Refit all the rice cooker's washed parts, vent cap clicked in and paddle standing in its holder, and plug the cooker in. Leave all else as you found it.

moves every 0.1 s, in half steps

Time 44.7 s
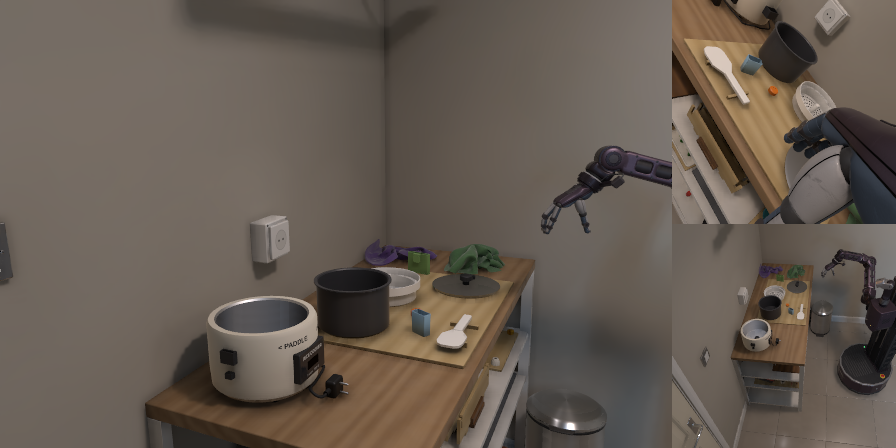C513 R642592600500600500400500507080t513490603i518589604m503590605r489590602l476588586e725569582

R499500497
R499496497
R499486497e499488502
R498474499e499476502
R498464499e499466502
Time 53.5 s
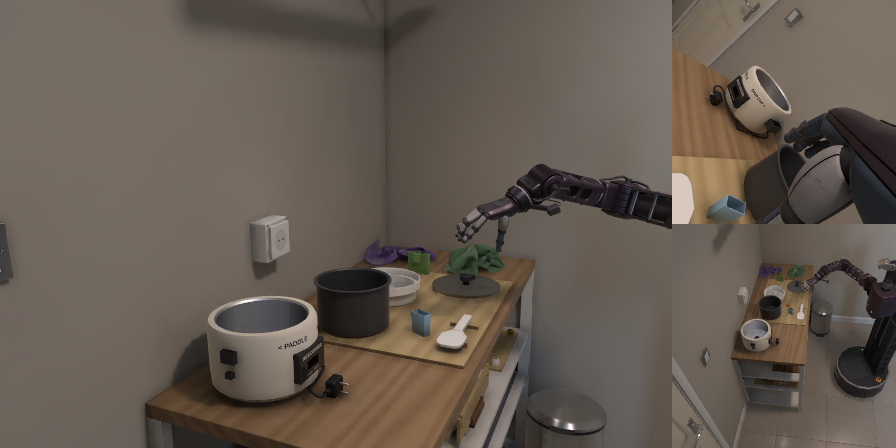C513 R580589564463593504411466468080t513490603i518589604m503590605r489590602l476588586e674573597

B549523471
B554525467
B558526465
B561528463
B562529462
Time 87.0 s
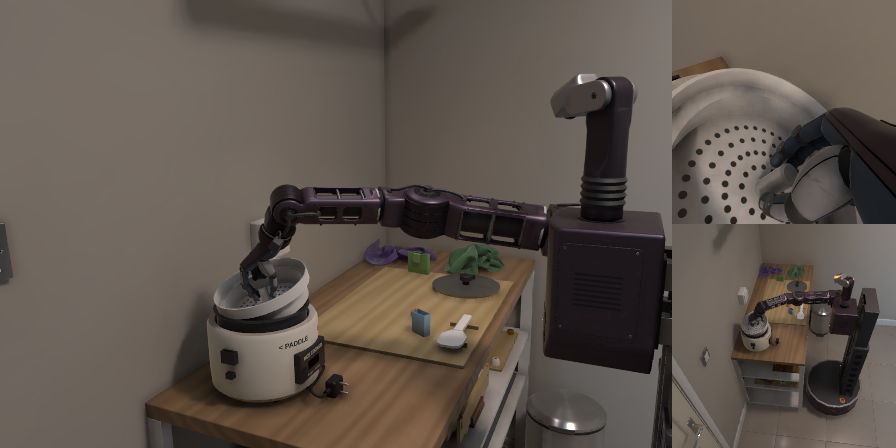C513 R460602524520597513406516529021t512522604i520555605m505556605r491534555l482533550e540561519

Rt500504500i500495500m500496500
Rt500504500i500495500m500496500
Rt500504500i500495500m500496500
Rt500499500i500495500m500496500
Ri500499500m500495500
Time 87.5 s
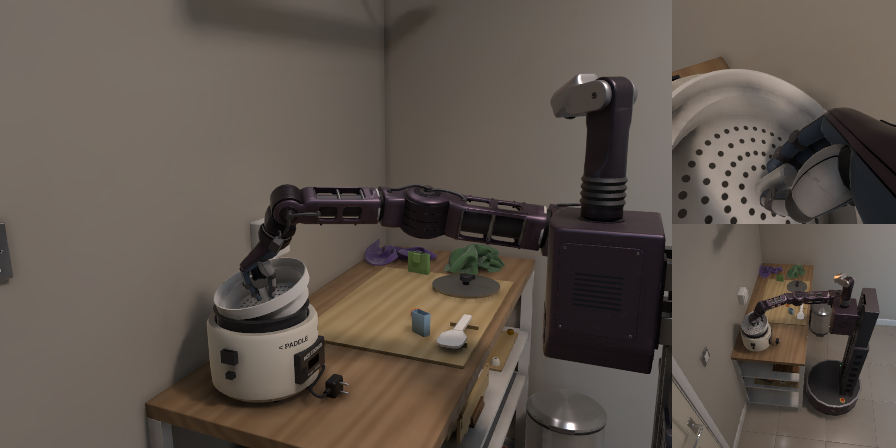C513 R460602524520597513406516529013t512524605i520549606m505551605r491534555l482533550e540561519

Rt501511497i499495498m500497498r500500499
Rt502523492i498491496m500494496r500500498l500500498
Rt503526490i498490495m499492495r500500497l501500498
Ri498489496m499491496
Ri498489496m499490496r500500498l501501498
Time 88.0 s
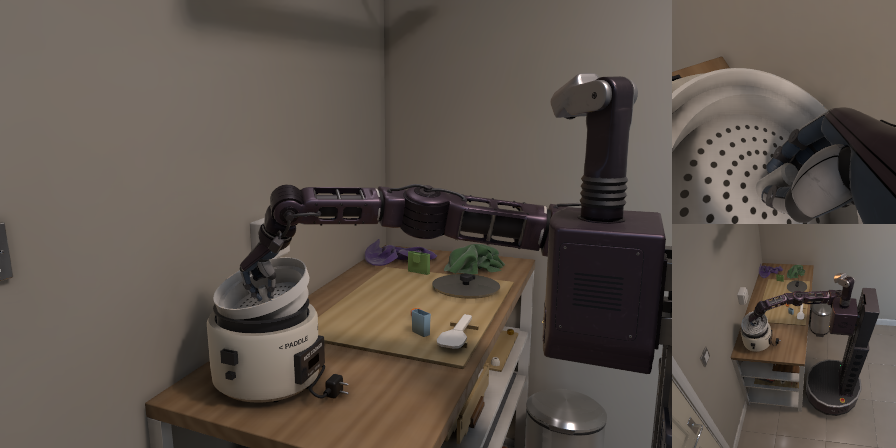C513 R460602524520597513406516529009t513527604i520549605m505551605r492534553l482533548e540561519

Rr500500498
R500492500501500503500i497488495m500490495r500500498l500500498
R502482501498502508500t502524490r500500498l500500498
R502478501494506513500t503526489i498487495m500489495r500500498
R503480499491508514500t503525489r500501498l500501498
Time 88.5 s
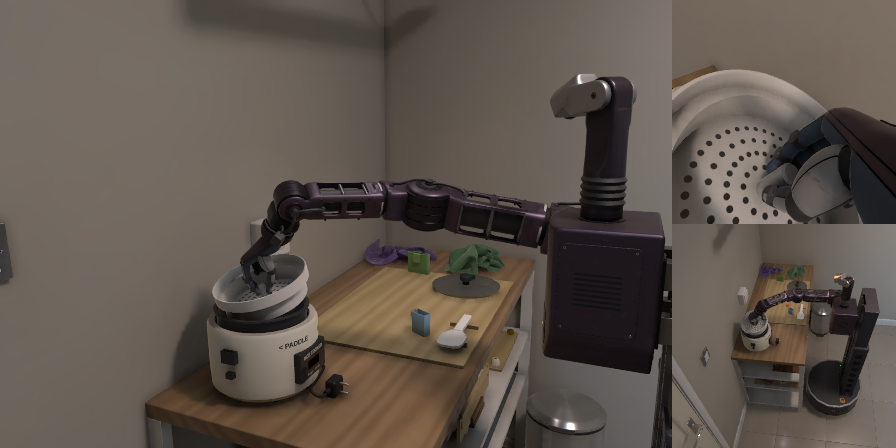C513 R460599524514599510406510531009t513528604i520548605m505551605r492534550l482534545e542558524

R503480495492510512500r500501498
R501480494494510513500
R499482493493512514500m500487494r500501499l500501499
R500484496491512514500
R500484496492510512500
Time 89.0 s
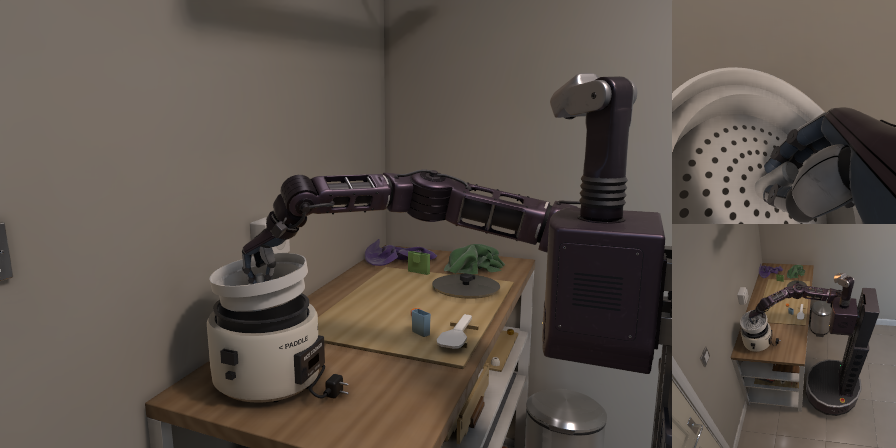C513 R459595523502600502409502540008t512528604i522547605m506551605r492535548l482535543e545555531

R501486494494508513500
R501488494496508509500m498487493r500501499
hold
hold
hold
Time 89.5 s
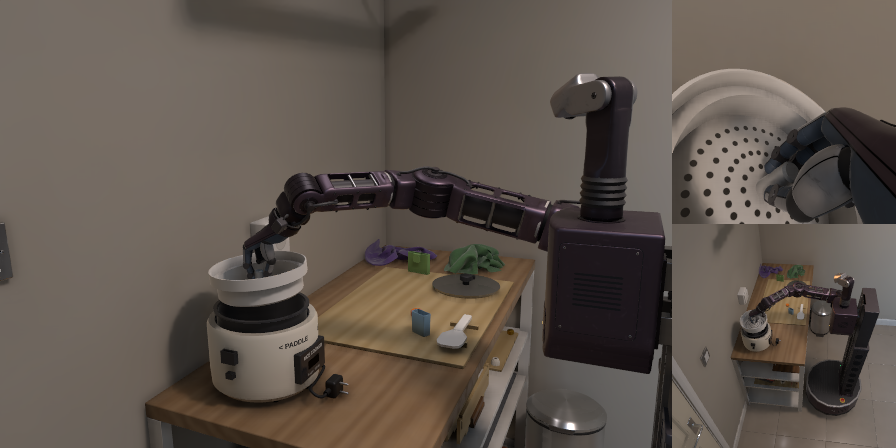C513 R459593522498600499410498544008t511529604i522547605m504551605r492536547l482535543e546554533

hold
R500502500503500508500t506524489i496488494
R498508499506500516500
R497510501507500519500
R500510500508500517500
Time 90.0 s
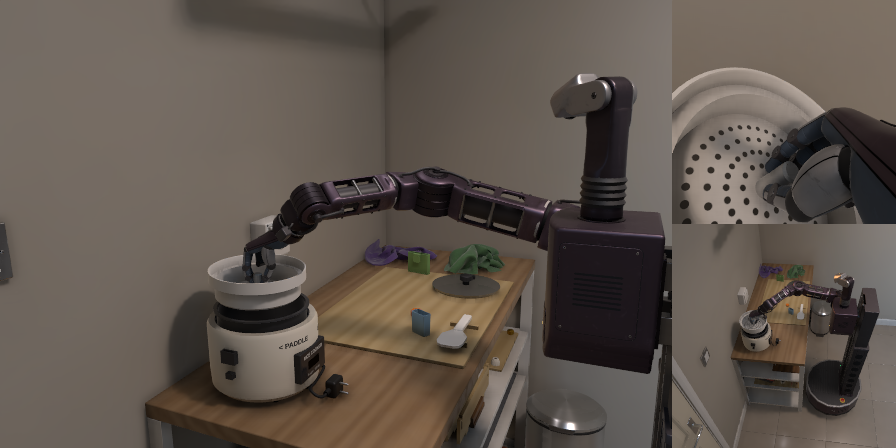C513 R458595523488599502411489544008t513529604i521548605m504551605r492536547l482535543e547554537

R501516498506500511500
R504520495503500508500
R512516493
R518508491499500497500t504523490i496486494
R512510493496500494500
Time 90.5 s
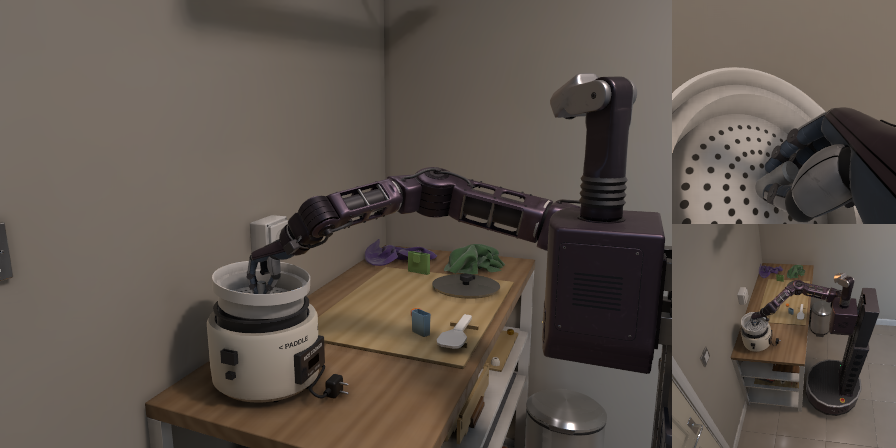C513 R460599522483599504412483544008t513529604i522548605m504551605r492536547l482535543e549555540

R502518496495500491500
R496526498494498489500
R496526498494500489500
R496528498495500491500
R496530498498500495500t505521491i494485493m501485491
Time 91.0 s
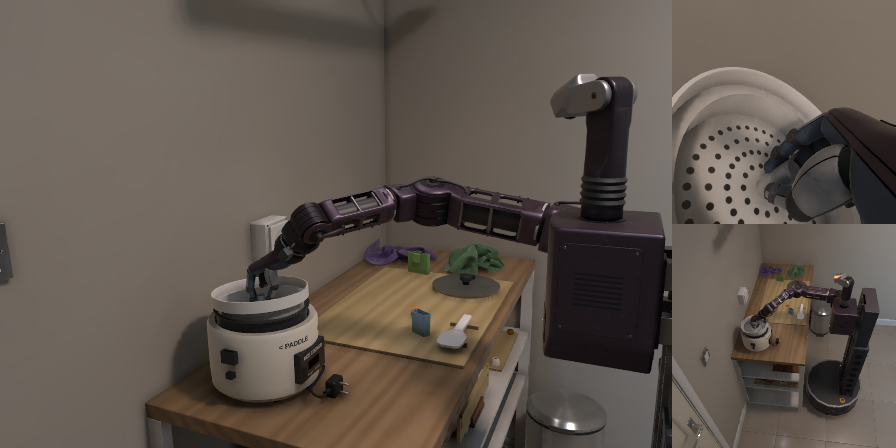C513 R459606522492600499411494544007t512530603i522547605m504552605r492536547l482535543e547559538

R498518499
R500504500i496486494m500486493
Rt505525490i501489496m497488495
hold
Rt504520493i499492497m499491496
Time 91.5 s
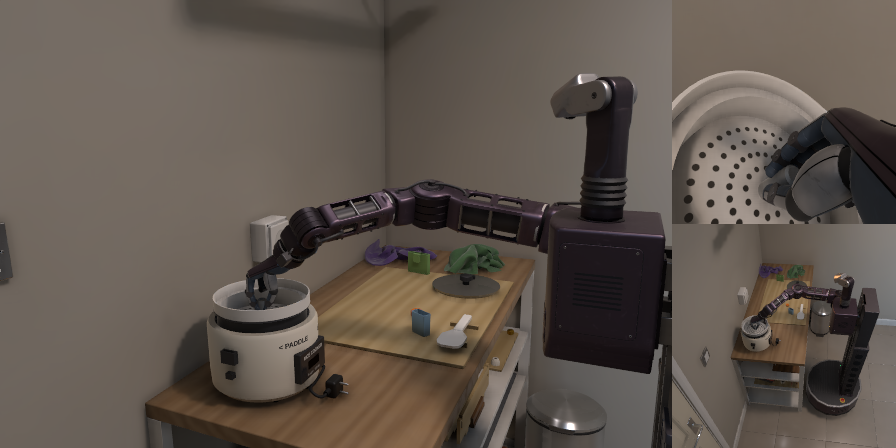C513 R459608522493600499411494544006t513529604i520544604m505552605r492536547l482535543e546561538

Rt501505498i499499499m501495498
Rt499497500i498503500m502500499
Rt499495500i499505500m501502499
Rt500494500i499506501m501504499
Rt500483500i500521501m500517500r500499504l500499503
